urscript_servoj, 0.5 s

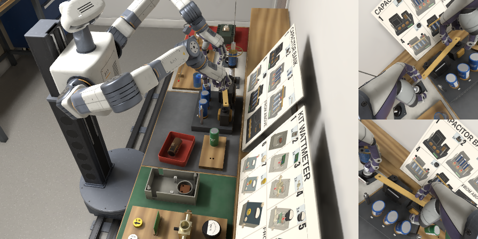R joints 125 25 -109 100 88 -62 71, 570 -15 180, -1 9 -100, 99 15 0, 46, tips 15 16 124, 24 77 125, 7 78 125, -10 41 64, -22 40 58. L joints 132 47 -114 112 90 -64 57, 540 161 187, -1 -3 -100, -99 16 1, 40, tips 15 -19 124, 24 -74 125, 6 -75 125, -10 -40 66, -22 -39 60. Torso joints 547. Base. Camera 673 -1025 986, -18 70 -69, 98 19 -7
servoj([2.1792, 0.4340, -1.9038, 1.7378, 1.5333, -1.0795, 1.2395]) # right
rq_move(132) # right
set_thumb([0.015, 0.016, 0.124]) # right
set_index([0.024, 0.077, 0.125]) # right
set_middle([0.007, 0.078, 0.125]) # right
set_ring([-0.010, 0.041, 0.064]) # right
set_little([-0.022, 0.040, 0.058]) # right
servoj([2.3039, 0.8199, -1.9962, 1.9489, 1.5654, -1.1107, 0.9948]) # left
rq_move(148) # left
set_thumb([0.015, -0.019, 0.124]) # left
set_index([0.024, -0.074, 0.125]) # left
set_middle([0.006, -0.075, 0.125]) # left
set_ring([-0.010, -0.040, 0.066]) # left
set_little([-0.022, -0.039, 0.060]) # left
set_torso([0.547])
set_base([0.000, 0.000, 0.0000])

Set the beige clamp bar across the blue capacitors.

servoj([2.0777, 0.5130, -1.9210, 1.6561, 1.5161, -0.9734, 1.1342]) # right
rq_move(131) # right
set_thumb([0.015, 0.015, 0.124]) # right
set_ring([-0.010, 0.040, 0.066]) # right
set_little([-0.022, 0.040, 0.059]) # right
servoj([2.2318, 0.6286, -2.0672, 1.8375, 1.4297, -1.1372, 1.3879]) # left
set_ring([-0.010, -0.040, 0.067]) # left
set_little([-0.021, -0.039, 0.060]) # left
set_base([0.000, 0.000, -0.0001])
